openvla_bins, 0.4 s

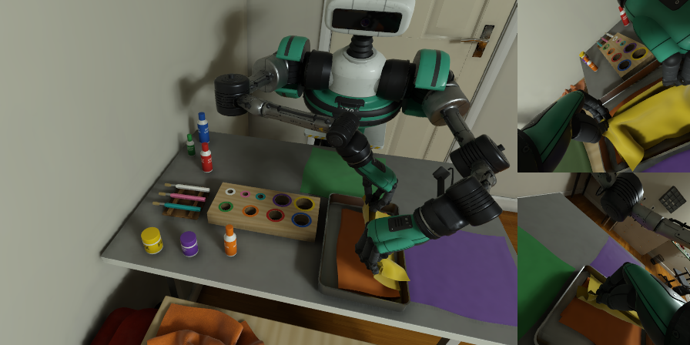R 282 69 801, -2 79 62, 98 15 -16, 0, tips 15 41 126, 21 53 126, 2 48 124, -13 47 122, -28 49 110. L 243 174 662, 0 79 62, 97 14 -17, 0, tips 14 -46 121, 24 -55 125, 5 -59 126, -13 -51 122, -28 -53 109. Base. Camera 630, 1 -79 -61

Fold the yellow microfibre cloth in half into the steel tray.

113 133 135 128 128 128 0 128 128 128 128 128 128 128 128 128 128 128 128 128 128 128 113 133 136 128 127 129 0 128 128 128 128 128 128 128 128 128 128 128 128 128 128 128 128 128 128
